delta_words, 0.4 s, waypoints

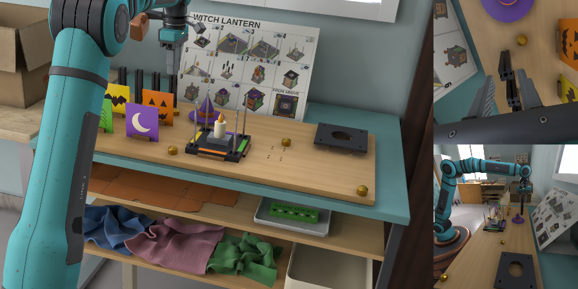R -96 461 1433, 0 100 0, -28 0 -96, 33. Camera 607, 3 44 90, 100 -7 0

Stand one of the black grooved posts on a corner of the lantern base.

R down 43 near 1 tipaway 0 open 1
